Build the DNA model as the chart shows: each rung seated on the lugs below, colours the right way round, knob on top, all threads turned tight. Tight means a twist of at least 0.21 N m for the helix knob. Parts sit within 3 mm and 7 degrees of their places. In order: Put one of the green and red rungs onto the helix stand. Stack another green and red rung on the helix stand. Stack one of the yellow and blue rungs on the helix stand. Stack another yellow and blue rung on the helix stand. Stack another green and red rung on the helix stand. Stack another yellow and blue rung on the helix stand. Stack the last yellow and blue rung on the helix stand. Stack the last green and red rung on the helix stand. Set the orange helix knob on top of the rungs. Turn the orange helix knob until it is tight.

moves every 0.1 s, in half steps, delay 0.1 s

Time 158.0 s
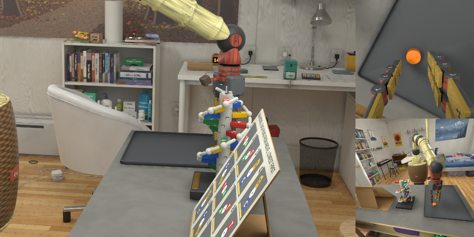C513 R538611668500600500447500585045e443502644

R496520496
R494534496
R496536498
R496532498
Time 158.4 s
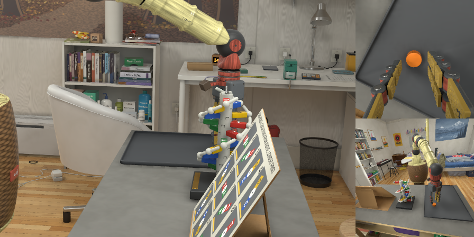C513 R538615668500600500447500585045e444505644

R498524498
R498512498
R498502498
hold
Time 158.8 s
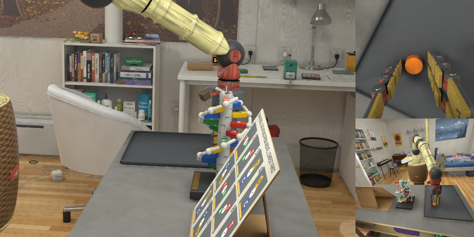C513 R538622668500600500447500585045e445508644

R496496498500500500460
R496496498500500500460
R496496498500500500460
hold
hold
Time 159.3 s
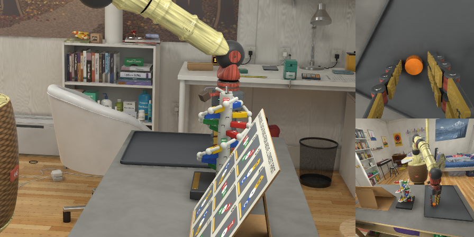C513 R538622667500600500447500585044e445508644

R498496498500500500460
hold
hold
hold
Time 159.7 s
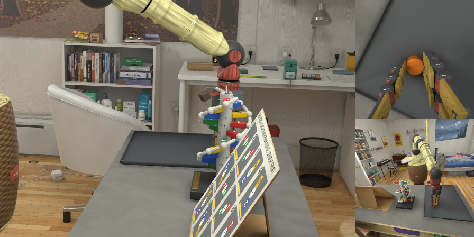C513 R538622667500600500447500585028e445508644

hold
hold
hold
hold
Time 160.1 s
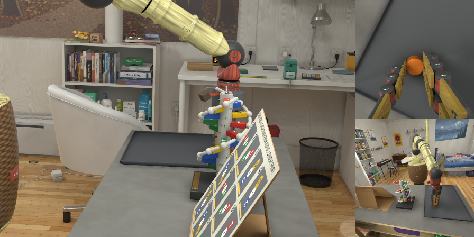C513 R538622667500600499447500585028e445508644

hold
R498496496
hold
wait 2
R496474498e502506500
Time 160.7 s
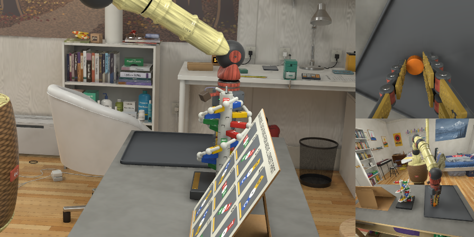C513 R538622667500600500447500585028e445508644

R496450496500496500500e496492498
R494420488500486500500
R489404476500472500500
R483400465500460500500
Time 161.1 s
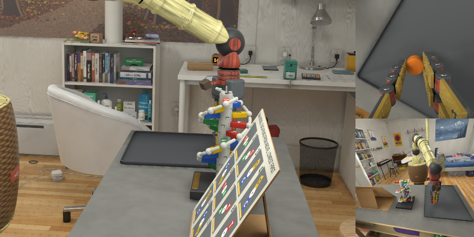C513 R538610666500600500441501581028e442503643

R479406457500454502500
R478410451500450502500
R478414449500448502500
R476416449500448502500e481462477
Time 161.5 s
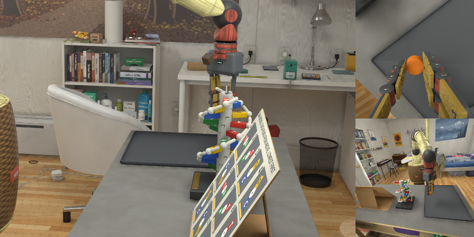C513 R533589656501600500415501552028e434486636

R474416449500446502500e479464477
R474416449500446502500e479466477
R476416447498446502500
R474422445498446502500
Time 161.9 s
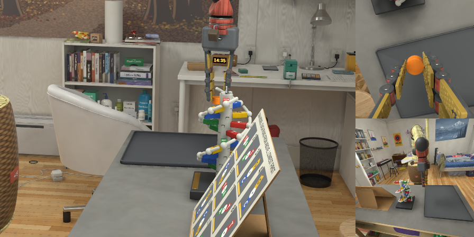C513 R528572645501600500401501516028e427476631

R476422445500444502500
R478422443500444502500
R482426443500444502500
R484432439500442500500
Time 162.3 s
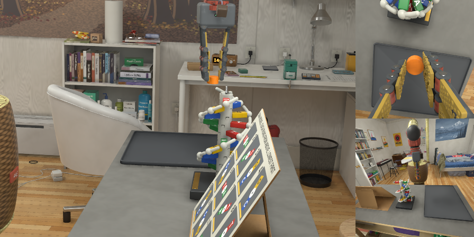C513 R524557634500600500403500475028e420467626

R488438438500440500500
R492446434498440500500
R500456432498440502500
R508470428500438502500e523512475
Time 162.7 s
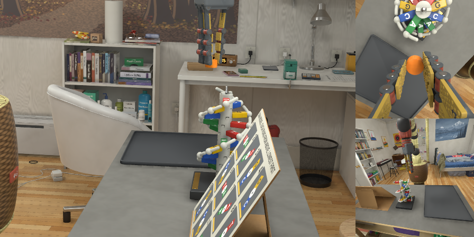C513 R522547622500600500420500440028e418463622

R516486427500440500500e531520473
R518498433500446500500e533522475
R518504445500456498500e533520479
R513510460500470498500e531520485
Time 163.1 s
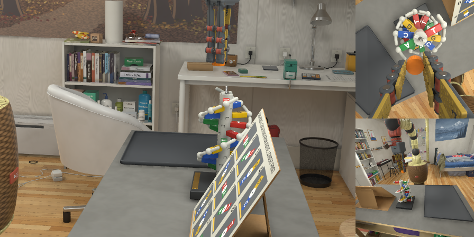C513 R527545606500600500454500411028e422466615

R509512474498482498500e526520491
R504506488498490498500e522516495
Re516512499
R498496500500500500500
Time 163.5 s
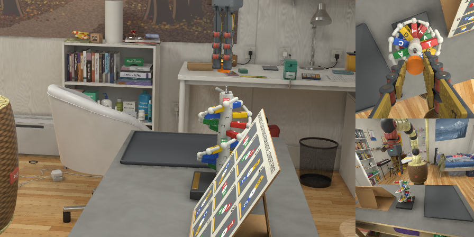C513 R529547603500600500462500407028e424467614

R496496498
R498500498
R502510494
R508520492
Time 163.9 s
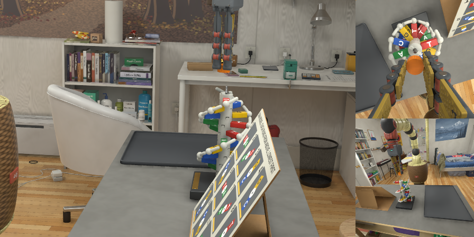C513 R529548603500600500462500407028e425468613

R508524492
R506522494
R500516496
R496512498
